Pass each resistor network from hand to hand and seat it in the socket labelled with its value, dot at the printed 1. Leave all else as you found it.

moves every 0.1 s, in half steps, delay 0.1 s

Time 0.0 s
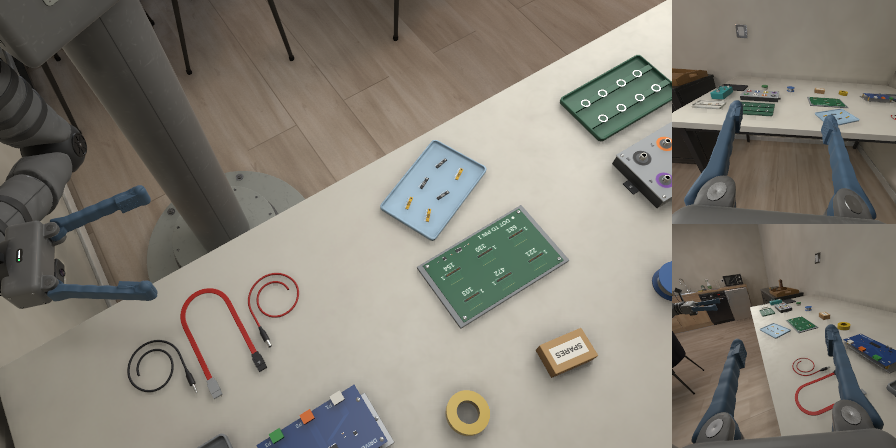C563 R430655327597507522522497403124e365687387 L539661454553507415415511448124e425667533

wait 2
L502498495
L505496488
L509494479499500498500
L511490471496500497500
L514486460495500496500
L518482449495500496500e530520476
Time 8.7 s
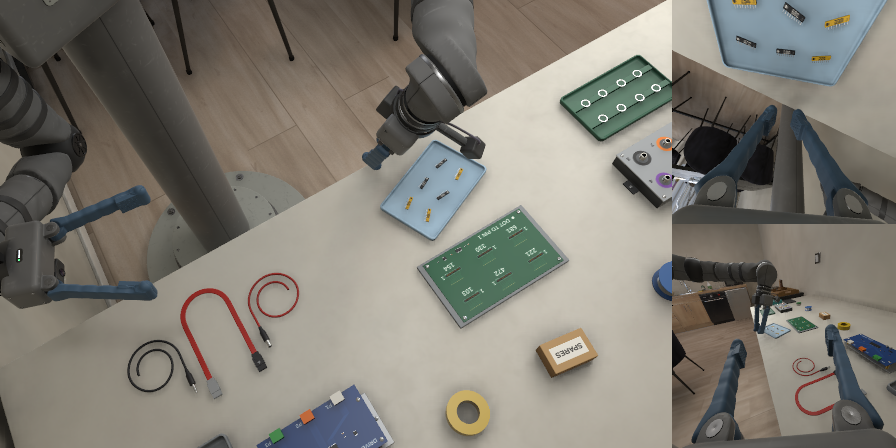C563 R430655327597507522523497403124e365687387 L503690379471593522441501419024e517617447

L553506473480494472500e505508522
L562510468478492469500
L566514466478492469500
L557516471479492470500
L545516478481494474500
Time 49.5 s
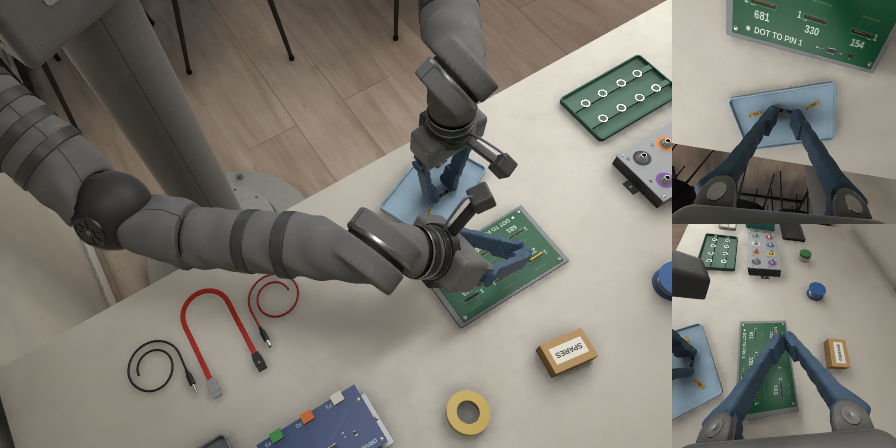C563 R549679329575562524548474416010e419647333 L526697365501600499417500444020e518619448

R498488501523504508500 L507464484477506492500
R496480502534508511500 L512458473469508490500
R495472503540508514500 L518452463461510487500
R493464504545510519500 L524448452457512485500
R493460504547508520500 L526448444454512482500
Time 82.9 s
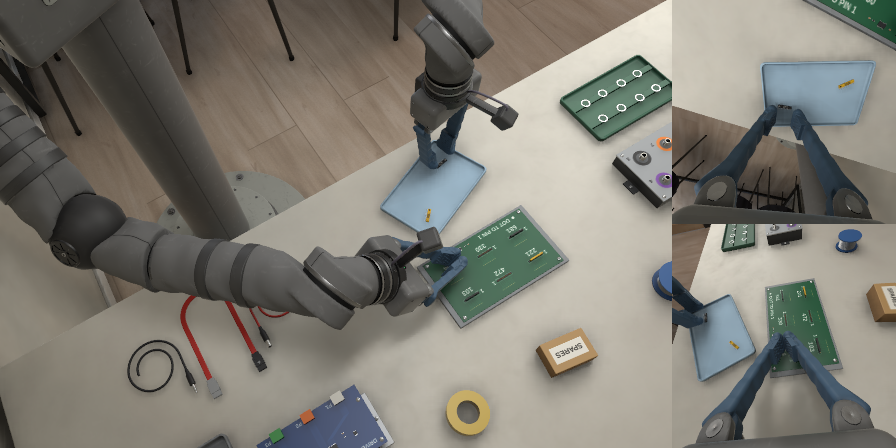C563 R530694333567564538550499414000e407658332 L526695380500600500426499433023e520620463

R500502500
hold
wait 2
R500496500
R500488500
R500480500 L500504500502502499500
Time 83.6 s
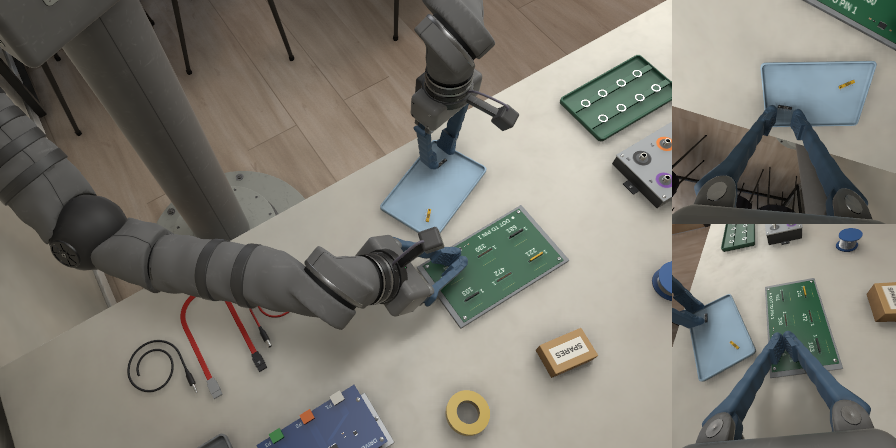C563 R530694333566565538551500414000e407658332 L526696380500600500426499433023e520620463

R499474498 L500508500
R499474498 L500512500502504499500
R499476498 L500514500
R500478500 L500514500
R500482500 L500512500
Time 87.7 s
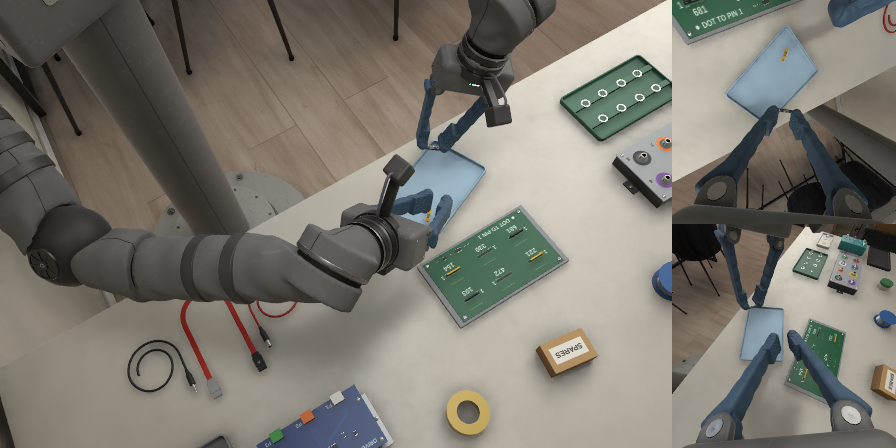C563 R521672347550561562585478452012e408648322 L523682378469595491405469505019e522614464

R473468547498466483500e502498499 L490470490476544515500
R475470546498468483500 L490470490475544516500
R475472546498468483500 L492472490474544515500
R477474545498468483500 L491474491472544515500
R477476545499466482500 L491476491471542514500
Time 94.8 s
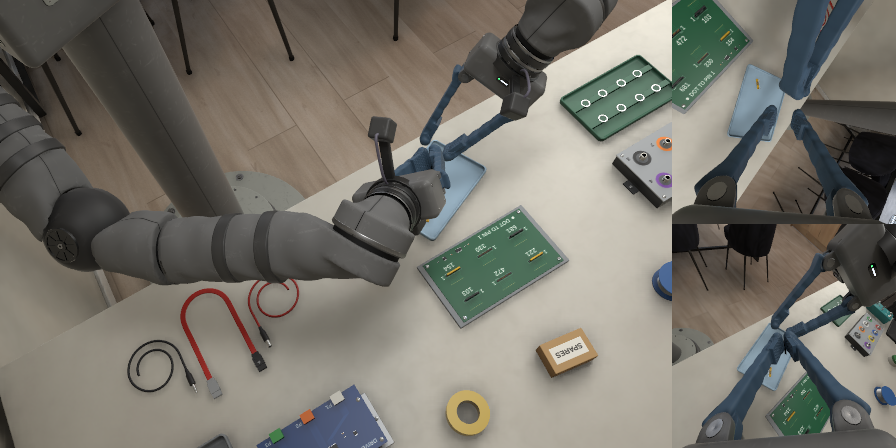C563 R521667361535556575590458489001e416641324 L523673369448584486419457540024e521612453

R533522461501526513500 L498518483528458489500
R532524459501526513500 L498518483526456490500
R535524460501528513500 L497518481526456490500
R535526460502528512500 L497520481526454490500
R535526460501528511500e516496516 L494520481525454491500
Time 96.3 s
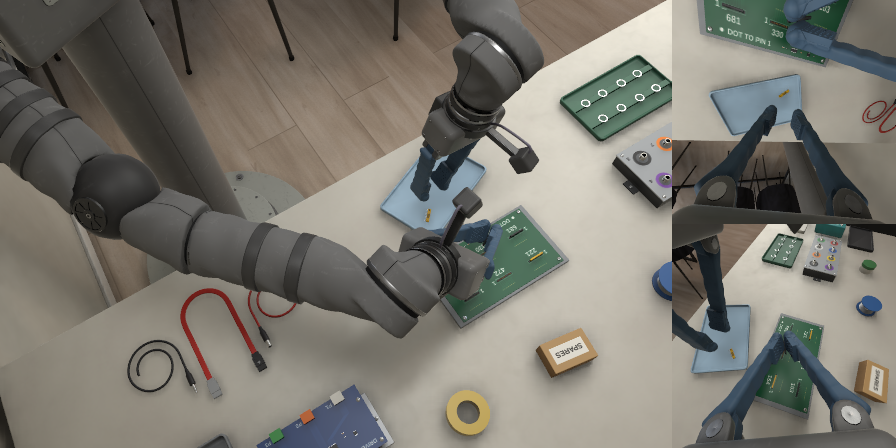C563 R541682338556563554578482441001e426635331 L521686359478597494422479441024e517614444

R527528471505528509500 L497522486513450486500
R527528474507528508500 L497522486513450486500
R523528476507530508500 L496524489511450487500
R521528479506528506500 L497522490510450485500
R519528480506528506500 L497522490507450484500
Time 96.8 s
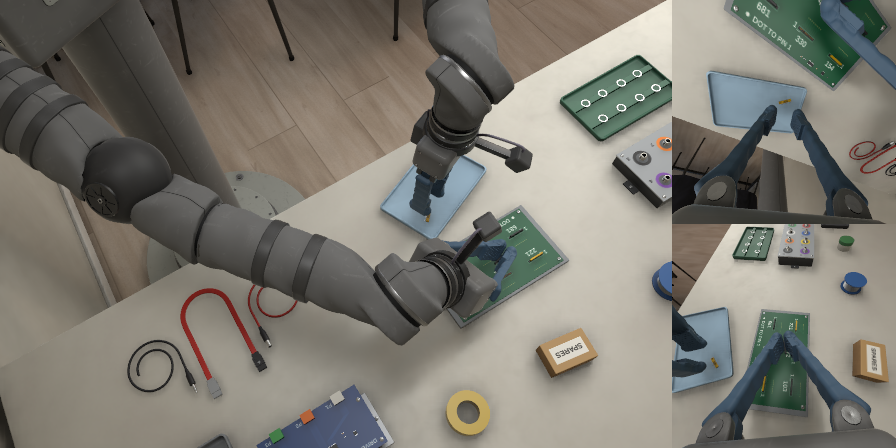C563 R546688332561564546567489426001e430632335 L520690356488599497446491416024e515617441

R515524482506526506500 L498520492507454484500
R513520486506524503500 L500520496507458487500
R509516491505520504500 L501516497506466490500
R505514493504516503500 L499512498502474492500
R503512496 L499510498502482495500
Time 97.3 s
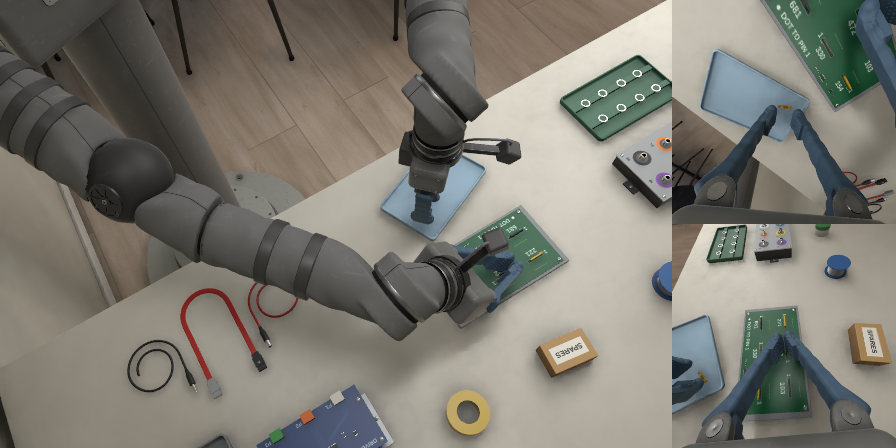C563 R548692330566565538554494416001e430634336 L520694355498600500472499404024e514619438

R501512497503506501500 L499510498
R502508499 L500510500
R502506499
hold
hold
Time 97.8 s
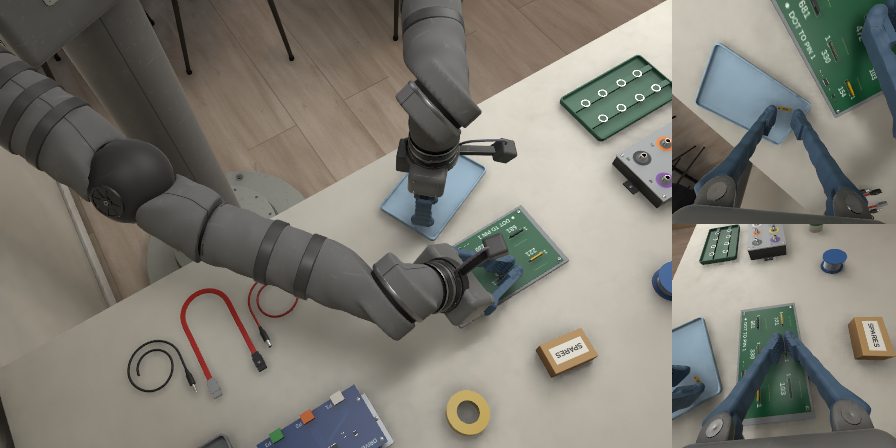C563 R549694329567564537551496414001e429635337 L519695355500600500478500403024e513621438

hold
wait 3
R498502501
R498504501
R497506499
hold
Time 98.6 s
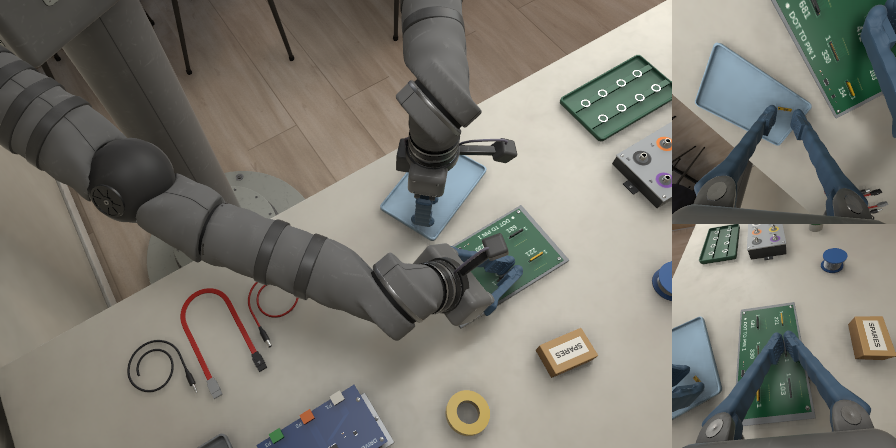C563 R549694329567565537551496414001e430635337 L520695355500600500477500403024e513621438

R500504500
hold
hold
R500500500
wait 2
R500500500498500501510
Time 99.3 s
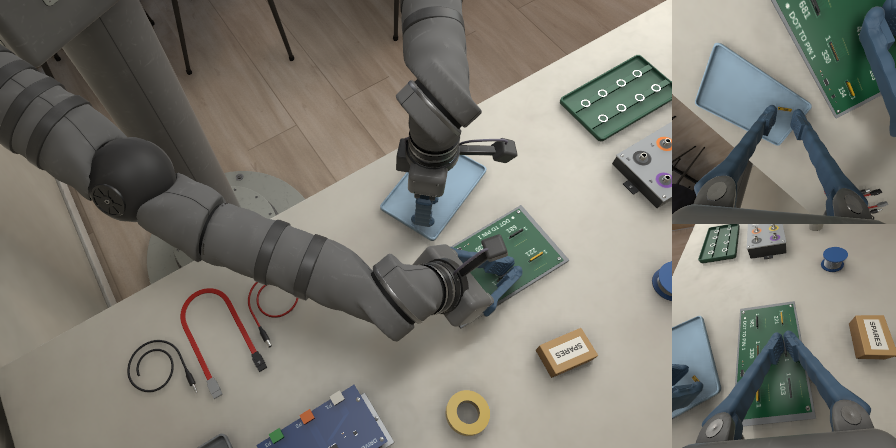C563 R549695329567564537551496414001e430635337 L520695355500600500477500403024e513621438

R500500500498500501506
hold
hold
hold
hold
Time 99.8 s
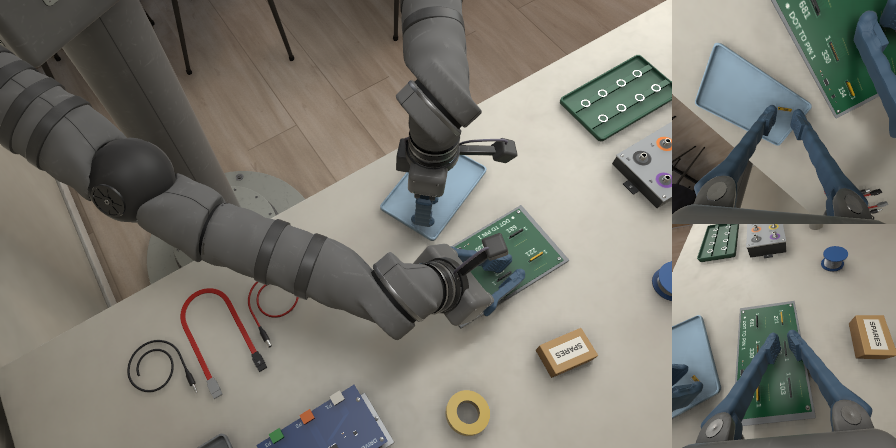C563 R548695329567565536551496414012e430635337 L520695355500600500477500403024e513621438

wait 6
R500494500
R498488501
R497488506
R495490512
hold
R498498508
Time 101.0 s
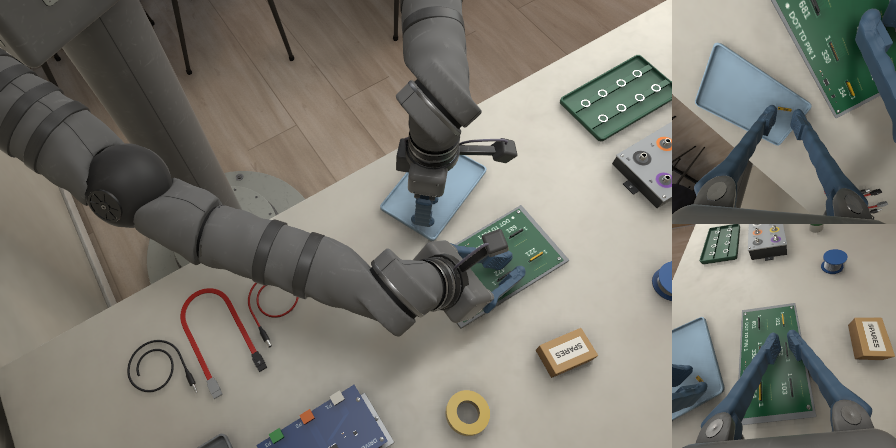C563 R548693330567565536551495414012e428637336 L520695355500600500477500403024e513621438

hold
R499500503502500499488
R500500500
hold
hold
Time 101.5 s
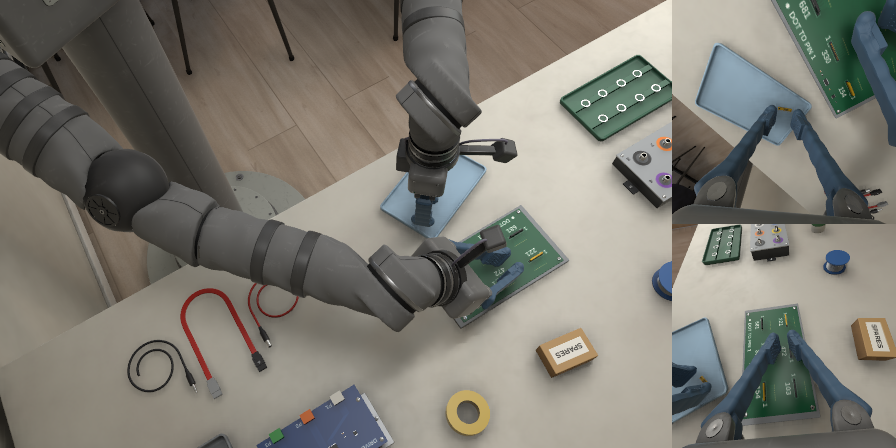C563 R548693331567565536551496414012e427639336 L520695355500600500477500403024e513621438

hold
hold
hold
R500502500
R500504500
R500506500
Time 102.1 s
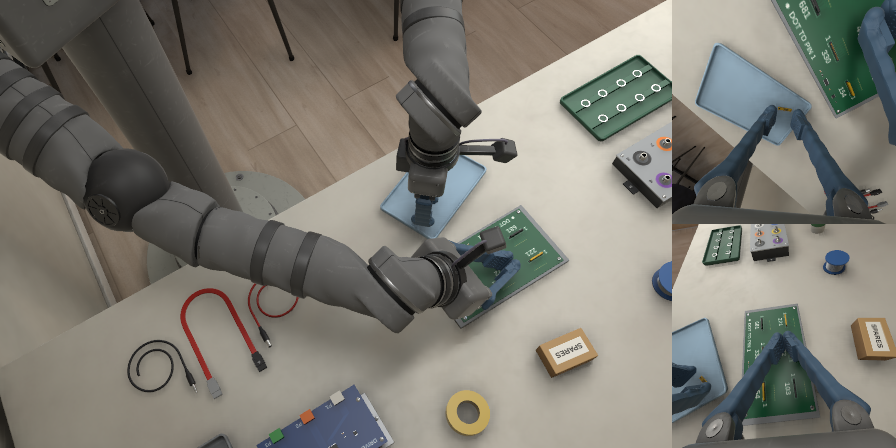C563 R548693331567565537551496414000e427639336 L520695355500600500477500403024e513621438

R501506502
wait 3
R500506500
R500510500
R501514502
R501518502
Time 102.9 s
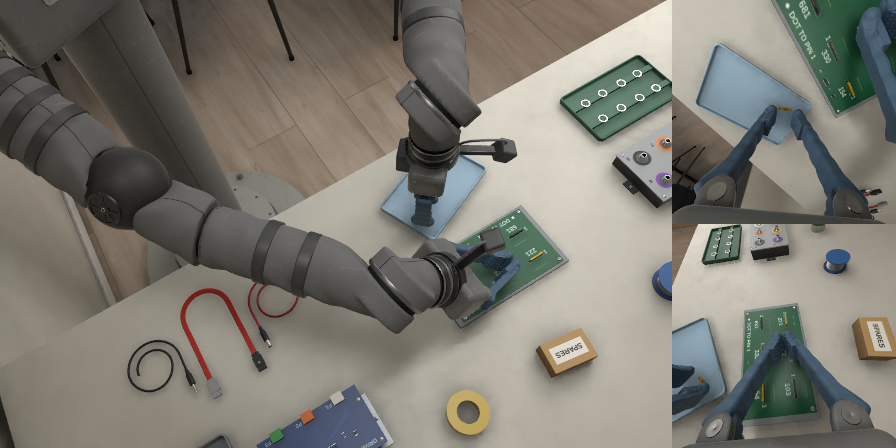C563 R548694331567564537551496414000e427638336 L519695355500600500477500403024e513621438

R501520502
R499524503
R499524503
R499520503
R498512501
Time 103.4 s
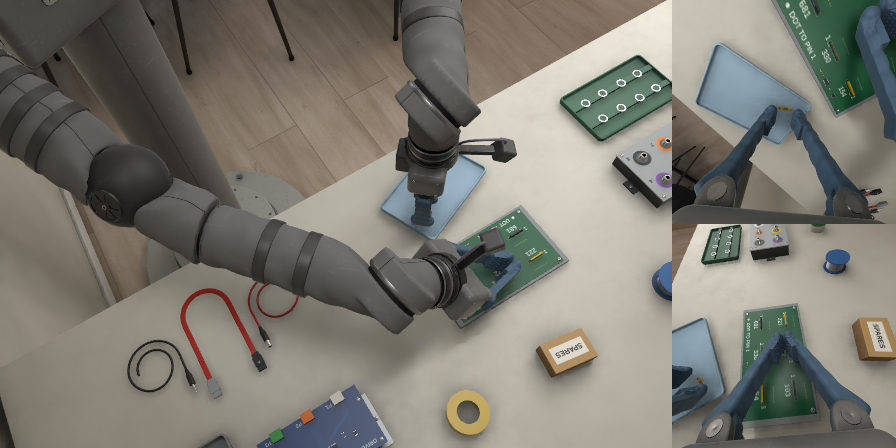C563 R548694331568564536551495414000e428638337 L519695355500600500477500403024e513621438

R497504499
R497502499
hold
hold
R498502501500500500500
hold
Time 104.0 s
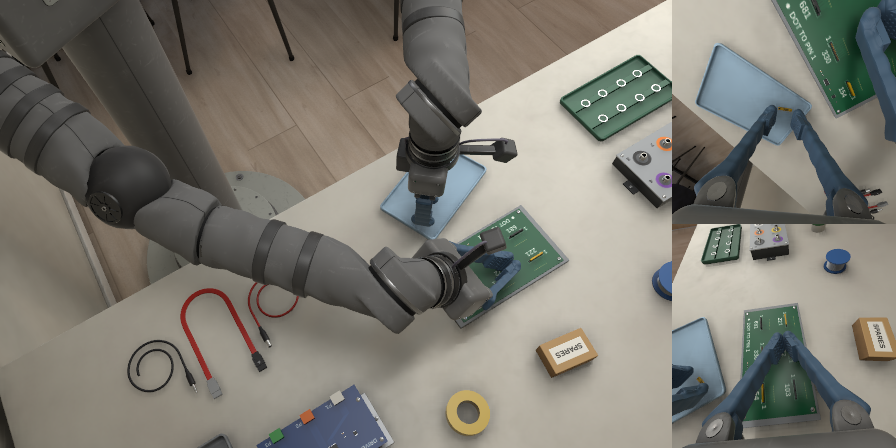C563 R548694331567564537551496414000e427638336 L520695355500600500477500403024e513621438

hold
hold
R499496498
R497488499
R499480498 L499504498
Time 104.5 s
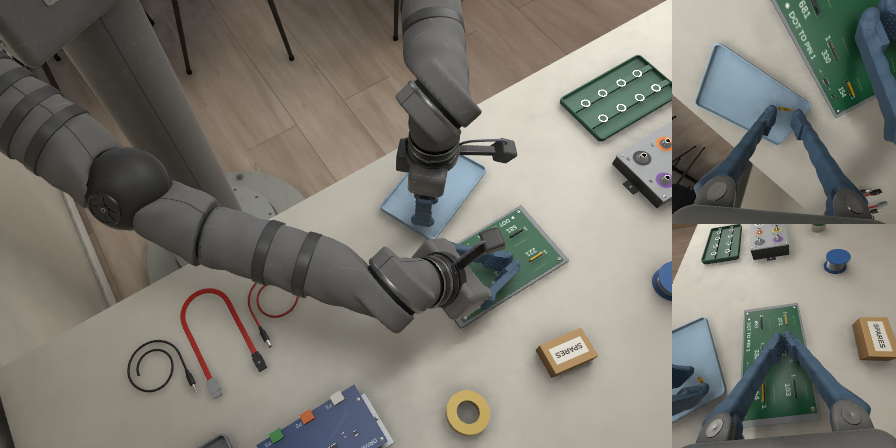C563 R548694331567565536551496414000e427639336 L520695355500600500477500403024e513621438

R500474500e495504496 L499508498
R500474500 L499512498
R500474500 L500514500
R500480500 L500514500
R500484500 L500512500
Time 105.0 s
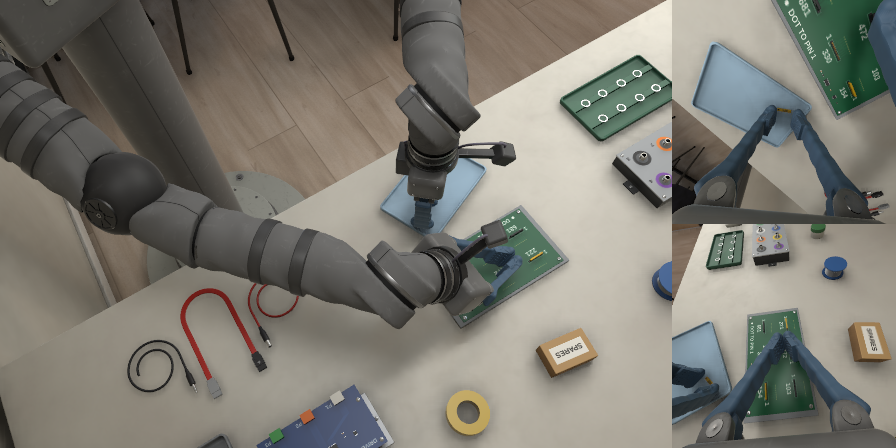C563 R548689331567565536551496414000e426639335 L519697355500600500477500403024e512622437

R500488500 L500510500
hold
R500494500
L500504500
hold
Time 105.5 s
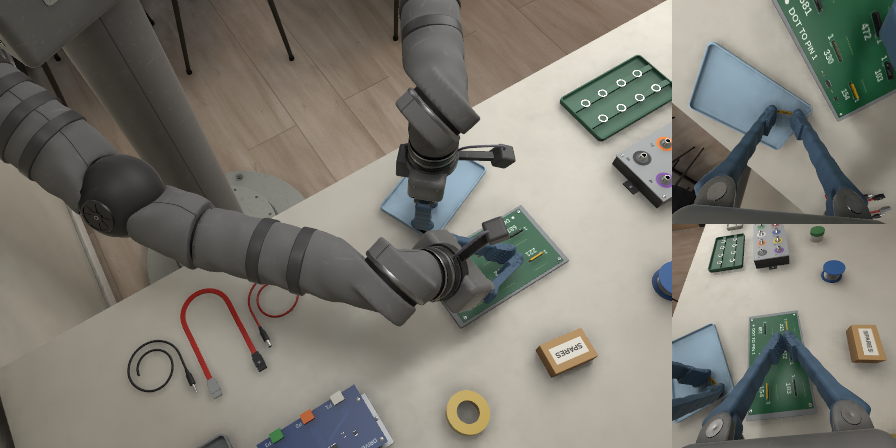C563 R548687331567565536551496414000e425639334 L520698355500600500477500403024e512622437

L500504500502500499490
hold
hold
hold
hold
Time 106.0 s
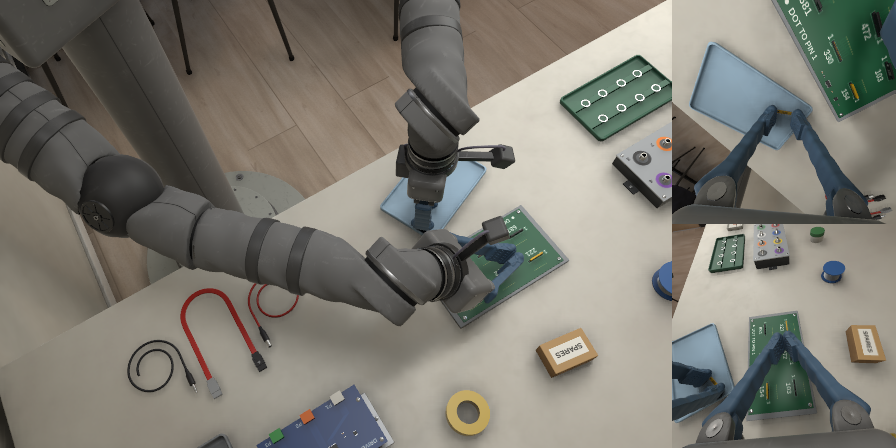C563 R548687331567565536551496414000e425639334 L520698355500600500477500403020e512622437

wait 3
L500500500500500500490
L500498500
L504496498
L506498499
hold
L504502498500500500510
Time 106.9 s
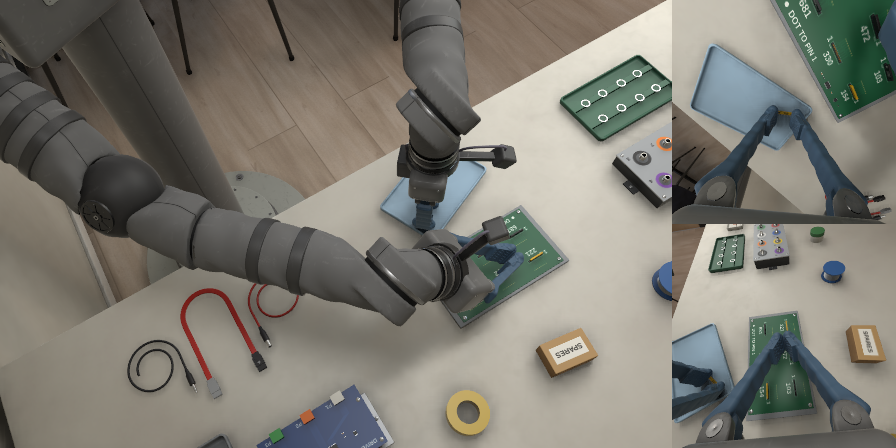C563 R548687331567565536551496414000e425639334 L520698355500600501477501403020e512622437

L502502499500500500503
L502500499
L500494500
L500488500
L500484500
L500482500
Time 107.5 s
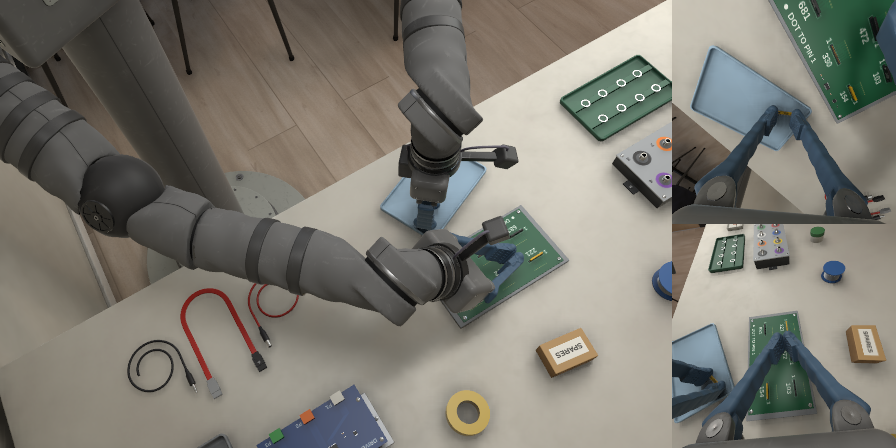C563 R548687331567564536551496414000e425639334 L520698355500600501477501403020e512622437

hold
hold
hold
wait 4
L500504500
L497508499498500501500
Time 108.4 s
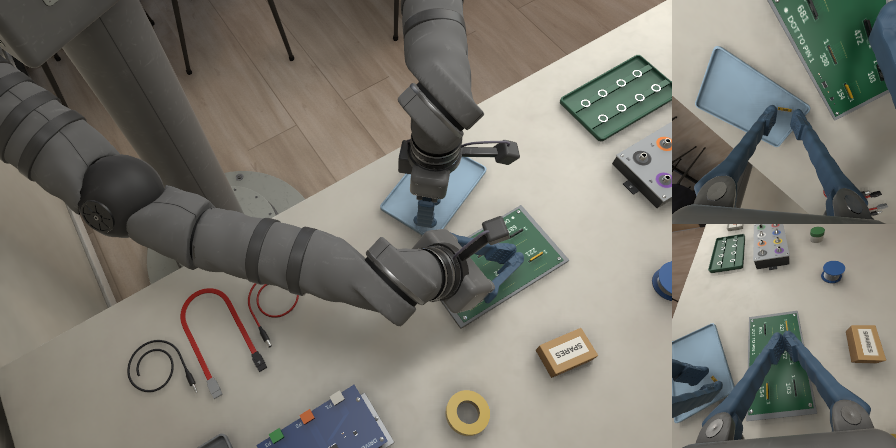C563 R548687331567564536551496414000e425639334 L520695355500600501477501403023e513620437

L497512499
L497514499
L500512500
L500512500
L500510500
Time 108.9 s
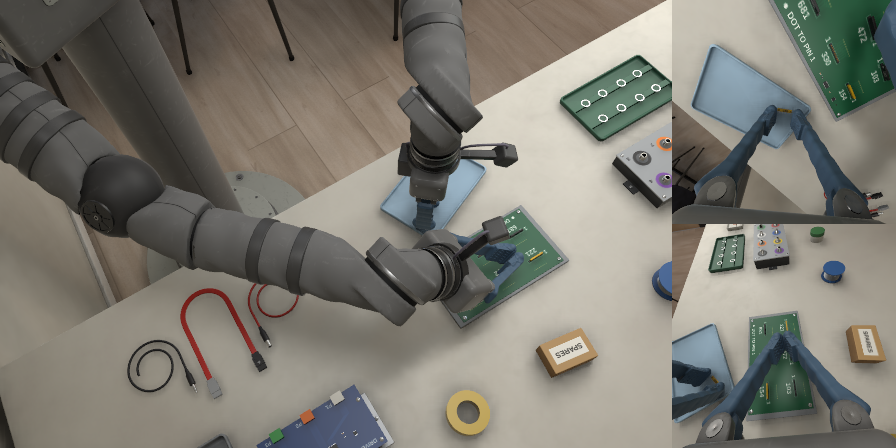C563 R548687331567565536551496414000e425639334 L520698355500600500477500403023e512622437

hold
hold
L500504500500500500489
hold
hold
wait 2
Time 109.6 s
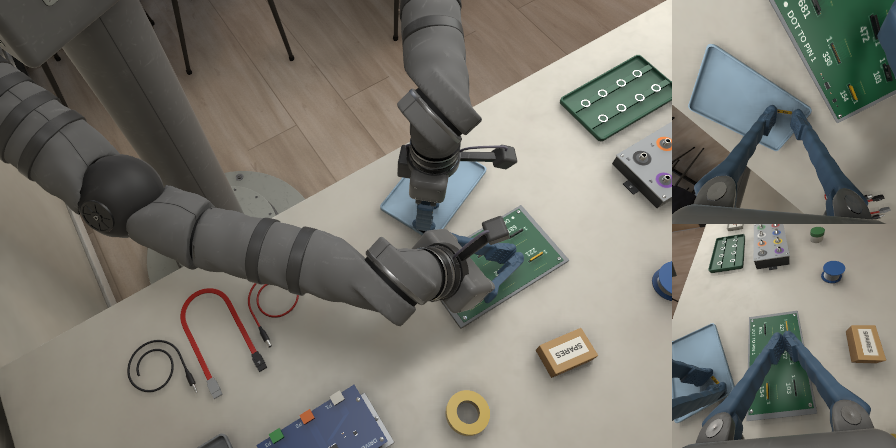C563 R548687331567564536551496414000e425639334 L520698355500600500478500403023e512622437

L500502500
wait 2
L500500500500500500490
L500498500
L504496500
L506496499
L506498499
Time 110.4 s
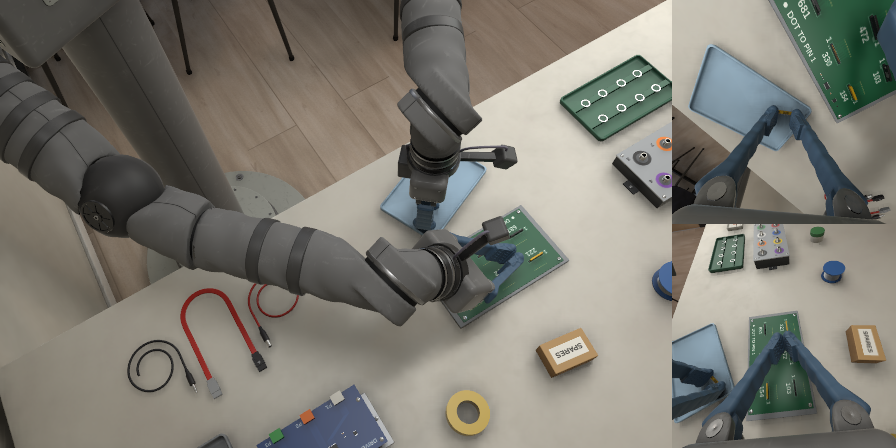C563 R548687331567565536551496414000e425639334 L520698355500600500477500403019e512622437

L504502500500500500510
L502502499500500500504
hold
hold
hold
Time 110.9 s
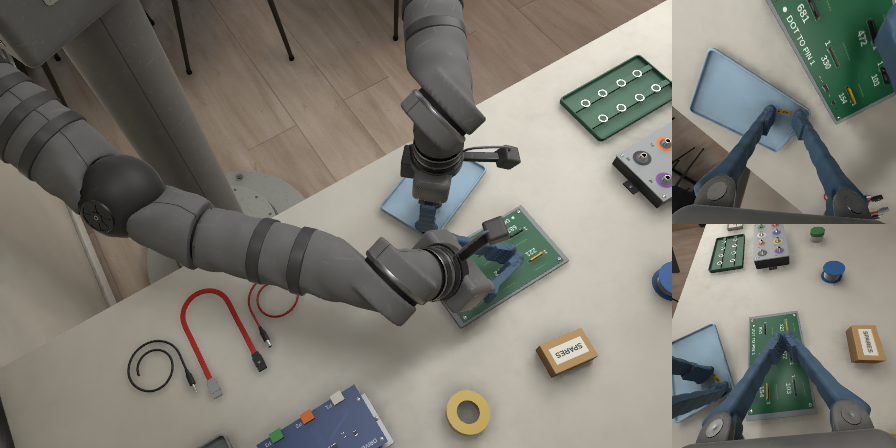C563 R548687331567564536551496414000e425639334 L521698354500600500477500403024e512622437

L500496500
L500488500
L500482500
L500482500
hold
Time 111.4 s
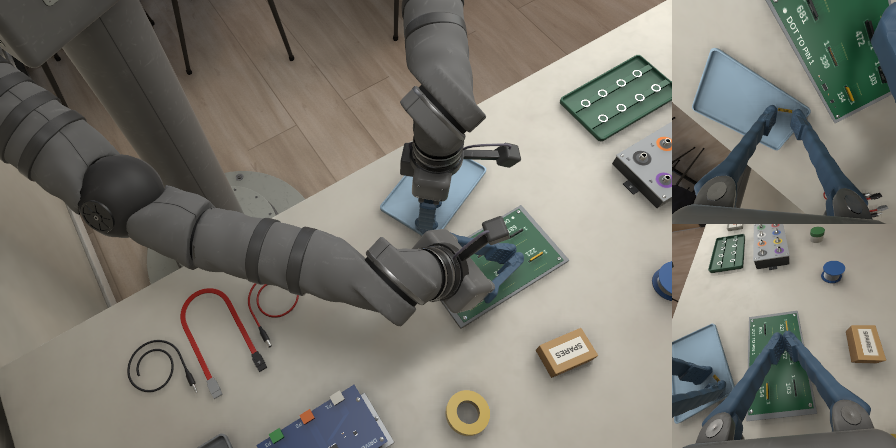C563 R548687331567564536551496414000e425639334 L521697354500600500477500403023e512621437

L500494500
hold
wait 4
L498504501
L496506500
L496512500
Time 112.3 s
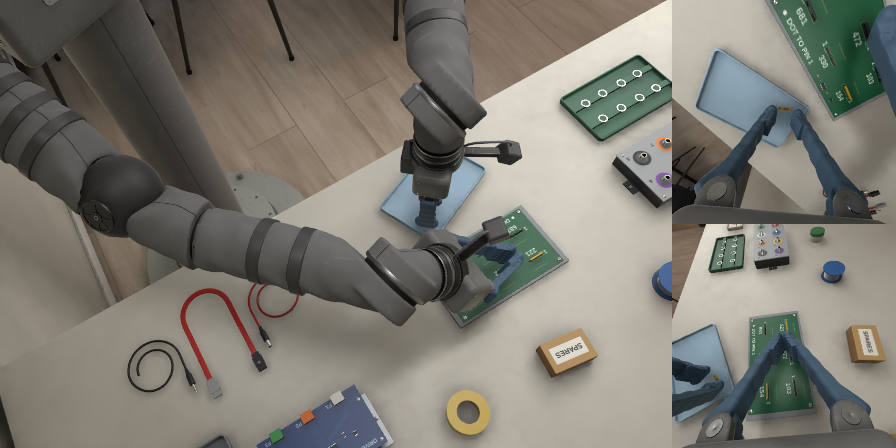C563 R548687331567565536551496414000e425639334 L521696354500600500477500403023e513620437

L497514499
L499514498
L500512500
L500508500
L500506500
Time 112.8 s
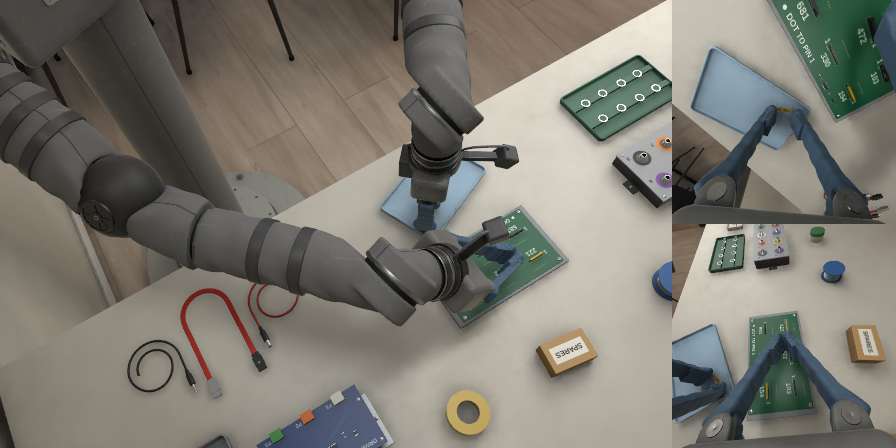C563 R548687331567565536551496414000e425639334 L520698354500600500477500403023e512622437

hold
L500504500499500498489
hold
hold
hold
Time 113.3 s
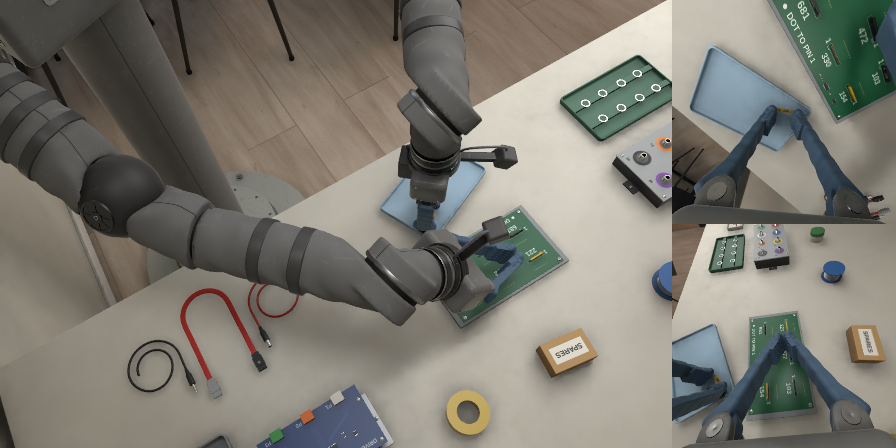C563 R548687331567564536551496414000e425639334 L521698354501600500478500403020e512622437

hold
hold
hold
L499502498500500500490
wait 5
L500496500
R500500500500500500512 L500490500
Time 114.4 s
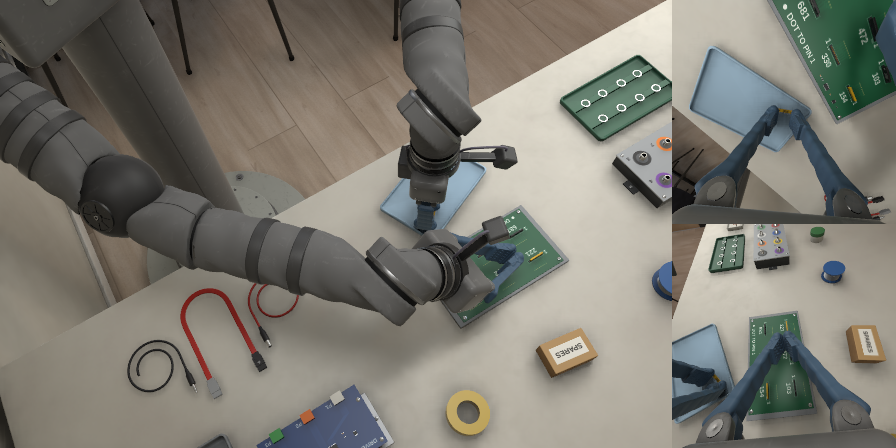C563 R548687331567565536551496414000e425639334 L521698354501600500478500403019e512622437

R501494502501500502500 L500482500498502501500
R498486505505500504500 L499474503495504498500e509496516
R497476511513500511500 L500468504489510497500e515498535
R493468520520500516500 L503462510483516494500
R491458533529500523500 L504456516475524491500
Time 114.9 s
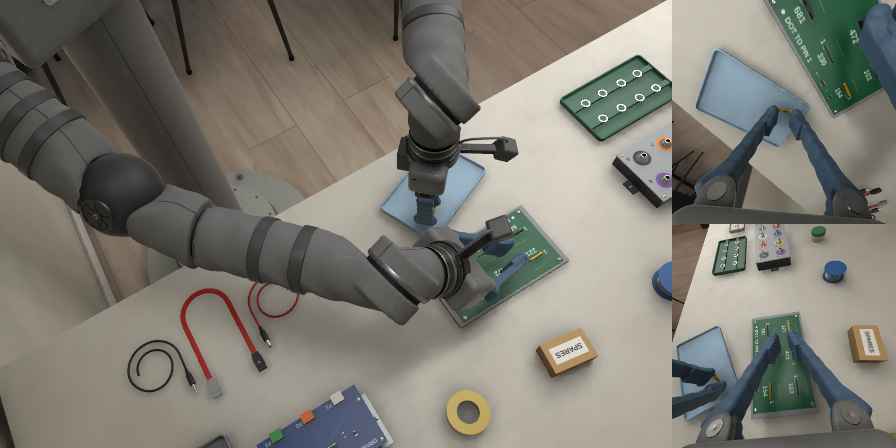C563 R548684332564565540551502414012e427636334 L520694355502600495473496404019e514621441

R484452545534500529500 L506448524470528487500
R478446560537500534500 L507446533466530484500
R474444574538500536500 L505442538465530483500
R469446584537500539500 L506446544467530482500
R466448587536500540500 L507446546466530480500
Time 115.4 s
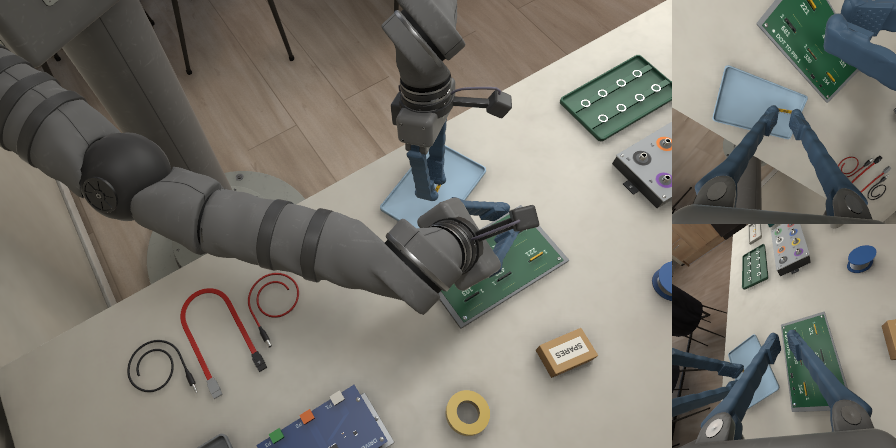C563 R544674344551566555546533418012e432628335 L522683361510596472454480414019e520621462

R462454589534500541500 L506450547468530479500
R461458590532498542500 L506454544467530477500
R458470589533498543500 L507460542468530474500
R457480583531498544500 L506466536468528474500
R461490570527498540500 L505474529470524475500
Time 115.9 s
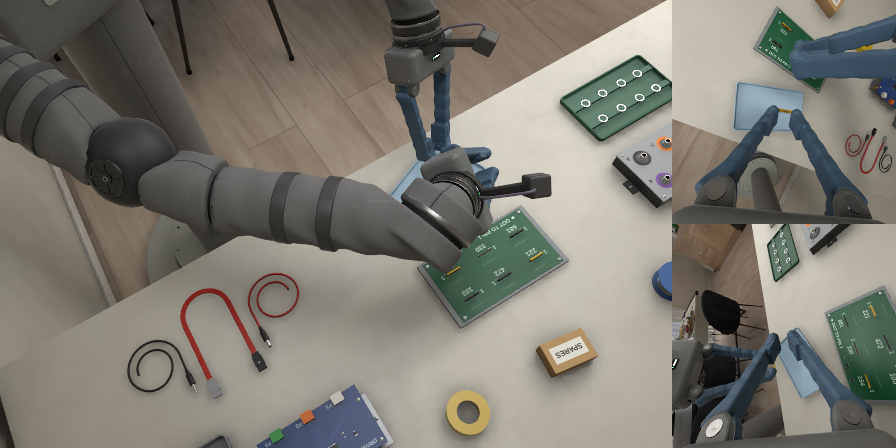C563 R536667361532563570533562429012e435625337 L523674369516585450434472431019e520622485

R465496556522498536500 L502480520476520477500
R471502539515498528500 L500488512480516481500
R478506526512500521500 L501492506486512487500
R484508516 L501496502491506491500
R488508511 L501498502
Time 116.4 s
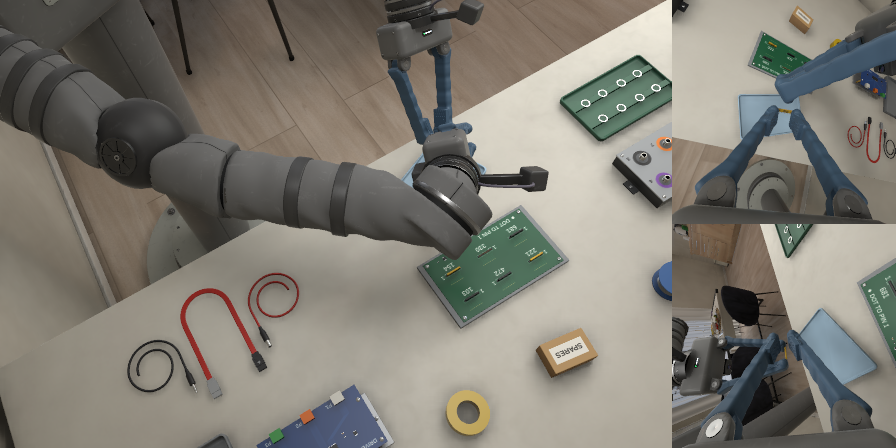C563 R531667369521560577520575437012e437623341 L523672372520575437424472442019e518623496

R492506507
R495504503501498502500
hold
R500500500
R501500502500500500500
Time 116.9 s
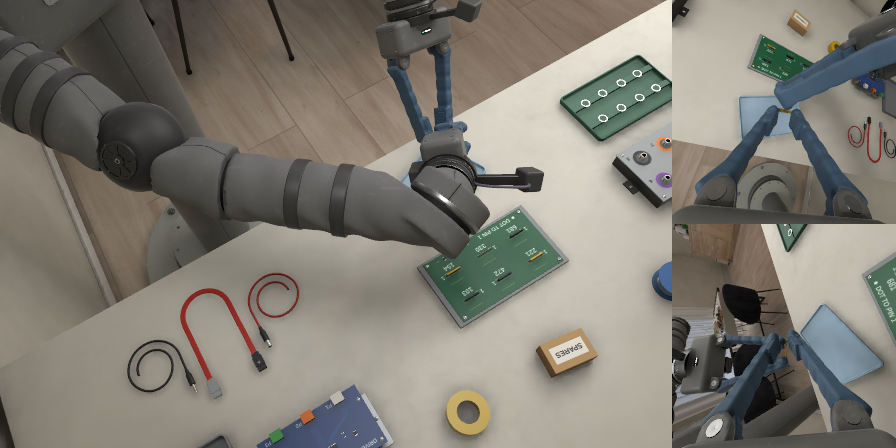C563 R530668370519560578520575437012e437624341 L524671372520575437423472442019e517624497

R500500500
hold
hold
R500500500
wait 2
R497502504
R494504506
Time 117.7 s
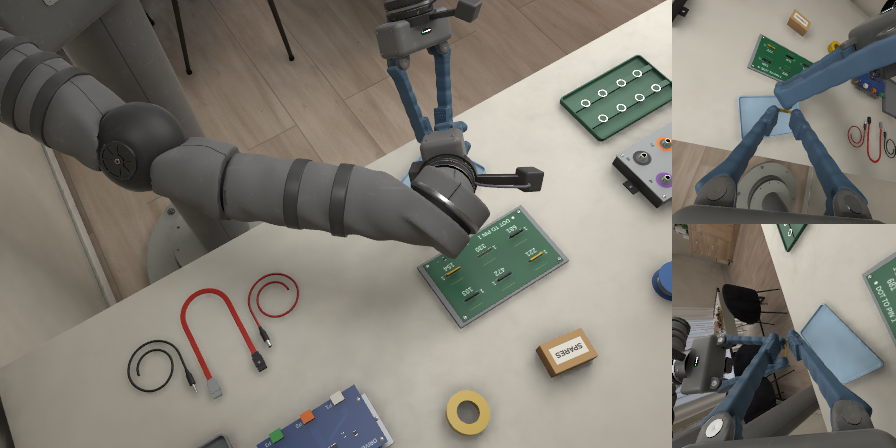C563 R530668370520560578520575437012e437624341 L524672372520575437423472442019e517624497

R490508508499498498500
R490510508e486532496
R490510508
R490508508
R491506505
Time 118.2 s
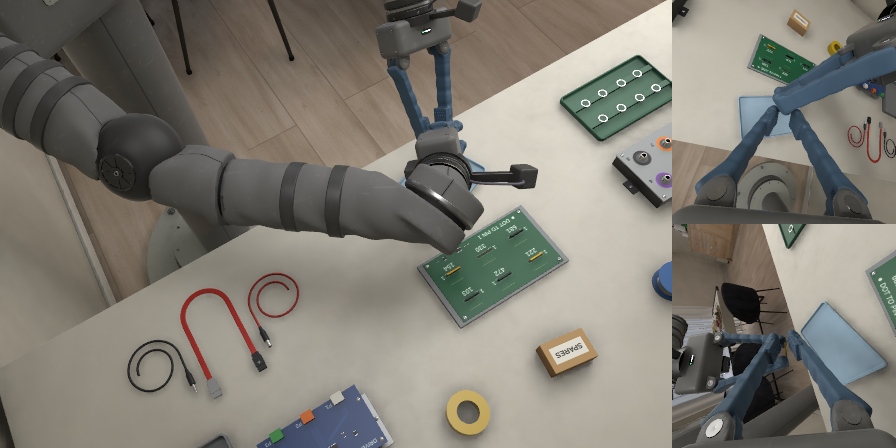C563 R528669371519560578521575437012e434628340 L523671372520575437423472442019e517624497

hold
R496504502
hold
hold
R500500500500500500488
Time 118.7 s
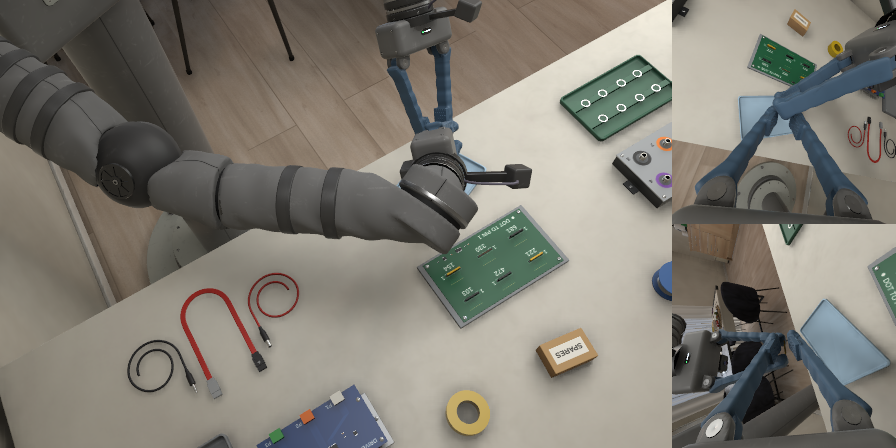C563 R527670372519560578521575437012e433631339 L524672372520575437423472442019e517624497

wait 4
R500500500
hold
hold
L500500500500500500512
hold
hold
hold
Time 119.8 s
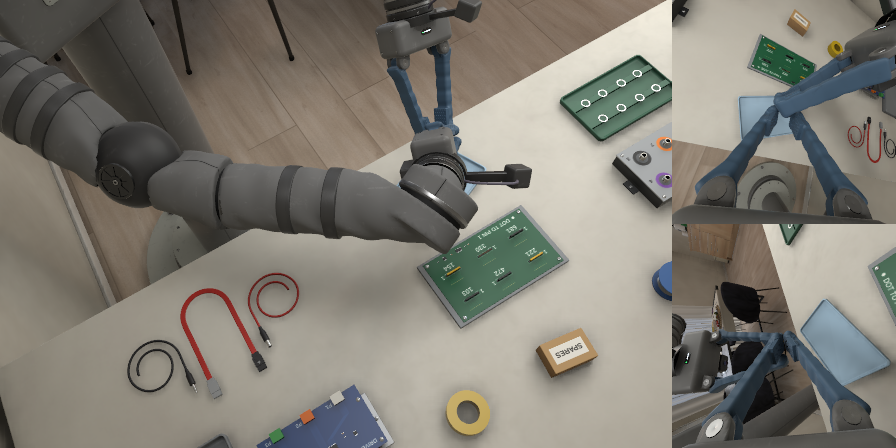C563 R527670372519560578521575437001e433631339 L524671372520575437423472442019e517624497

hold
hold
R502498499 L497500504
R505494497 L492498511
R510492492 L489498517
R512490489498500496500 L486498519
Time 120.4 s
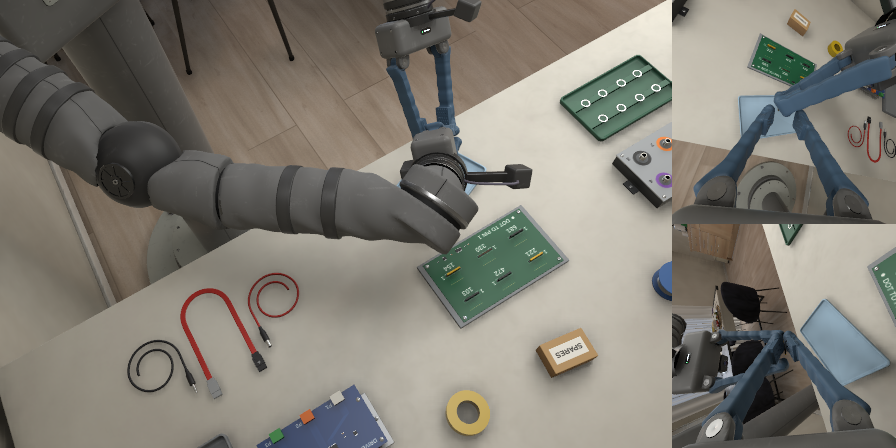C563 R528670372519560578521575437001e433630339 L523671373520575437423472442031e517624497

R515492482494502489500 L486498519
R519496476490502482500 L485498522
R522500465485502474500 L485498522
R528510455481502465500 L485498522
R531520444476502461500 L487498518
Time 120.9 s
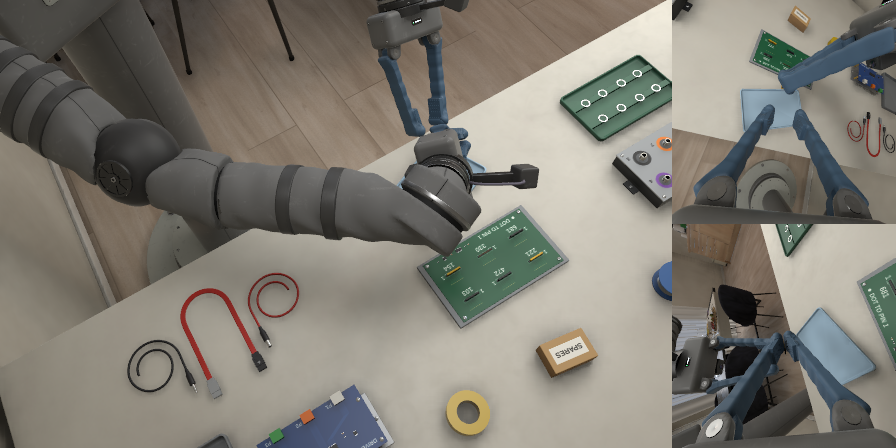C563 R531669368524562575526570434001e433629338 L520671377521575437423472442031e516623501

R534530433472502458500 L490498515
R534538429471500459500 L492498511
R532546425469500460500
R532552425469500460500
R528558427467500461500 L500500500
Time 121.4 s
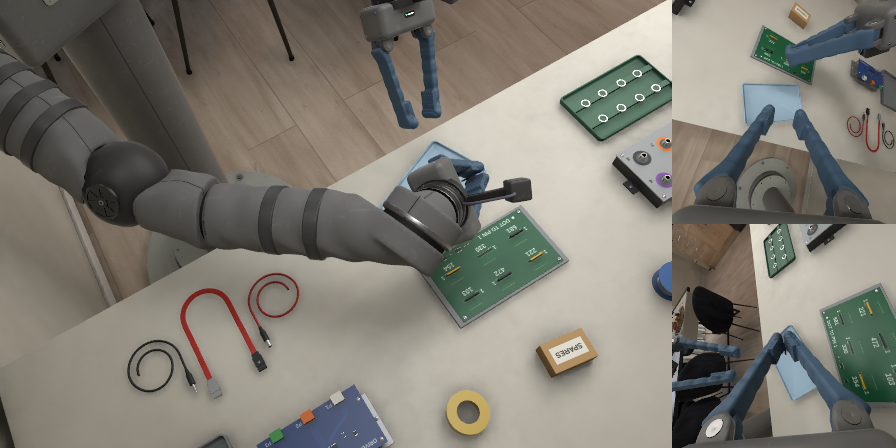C563 R537674356541565564542548423001e429634335 L518671380520575437423472442031e516622504

R526564431465502462500
R524564436464502463500e471550505 L503500496
R519562448466502467500
R515554462468500472500 L503500496
R511546474474502478500
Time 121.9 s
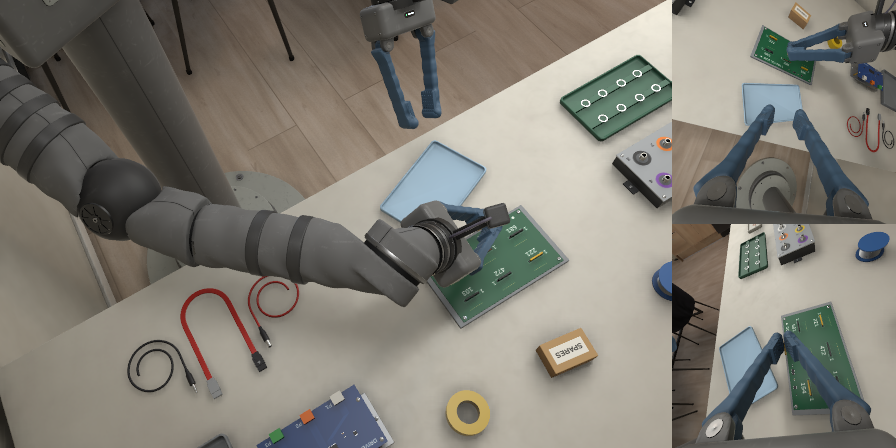C563 R542686343558566549550518416001e424642334 L518671379520575437423472442031e516622504

R506534483480502484500 L501500497
R502526492484502488500
R502518495
R499514498
hold
